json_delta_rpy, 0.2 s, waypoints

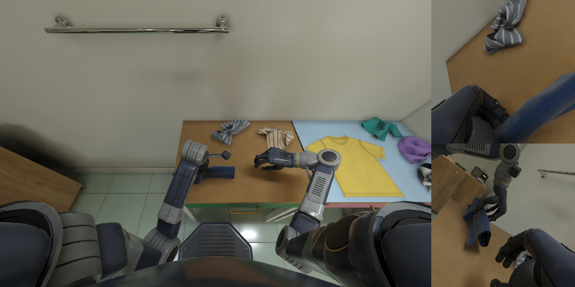R 391 -199 873, 14 43 -89, 27 85 46, 24, tips 15 27 124, 24 67 125, 6 66 125, -10 40 66, -21 39 59. L 393 50 841, -27 0 -96, -96 0 27, 31, tips 16 -14 124, 21 -61 128, 3 -60 128, -12 -61 121, -27 -50 109. Base. Head 0 54. Camera 105 -1 1447, 58 0 -81, 0 -100 0

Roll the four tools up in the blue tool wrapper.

{"right": {"position": {"x": 0.0, "y": 0.7, "z": 0.6}, "rotation": {"roll": 0.2, "pitch": -0.1, "yaw": 0.6}, "thumb": {"thumb_x": 0.2, "thumb_y": -1.4, "thumb_z": 0.2}, "index": {"index_x": -0.4, "index_y": 0.9, "index_z": 0.4}, "middle": {"middle_x": 0.3, "middle_y": 1.2, "middle_z": 0.2}, "ring": {"ring_x": 0.0, "ring_y": -0.1, "ring_z": 0.0}, "little": {"little_x": 0.1, "little_y": 0.4, "little_z": -0.3}}, "left": {"position": {"x": 0.0, "y": 0.0, "z": 6.0}, "rotation": {"roll": 0.0, "pitch": 4.6, "yaw": 0.0}, "grip": 0.17, "thumb": {"thumb_x": 0.0, "thumb_y": -21.0, "thumb_z": -3.0}, "index": {"index_x": -1.0, "index_y": 15.8, "index_z": -5.1}, "middle": {"middle_x": 0.8, "middle_y": 10.5, "middle_z": -4.5}, "ring": {"ring_x": -0.1, "ring_y": 0.5, "ring_z": 0.8}, "little": {"little_x": 0.2, "little_y": 0.2, "little_z": -0.1}}, "base": {"forward": -0.7, "left": -0.4, "turn_left": 0.0}, "head": {"pan": -0.1, "tilt": 0.0}}
